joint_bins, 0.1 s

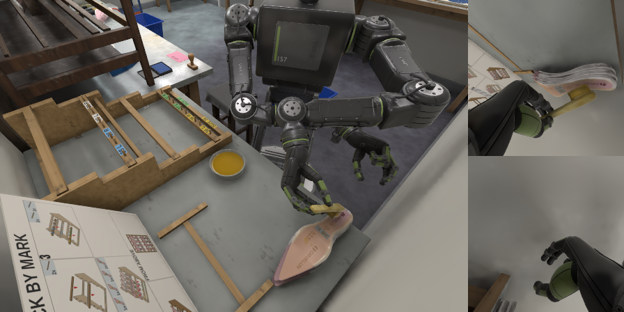R joints 54 -13 -92 89 -22 -62 4, 426 283 869, 96 6 -28, -3 99 10, 40, tips 15 19 124, 23 74 125, 6 75 125, -10 40 66, -21 39 60. L joints 85 19 -93 95 -154 97 153, 599 144 939, 58 81 -9, -54 47 70, 4, tips 13 -38 123, 21 -56 127, 4 -59 126, -13 -59 121, -28 -65 110. Torso joints 335. Base. Camera 901 40 1387, -63 -21 -75, -31 95 -1

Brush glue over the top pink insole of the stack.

128 128 128 128 128 128 128 108 128 128 128 128 128 128 128 128 128 128 128 128 128 128 128 128 128 128 128 128 128 128 0 128 128 128 128 128 128 128 128 128 128 128 128 128 128 128 128 128 128 128
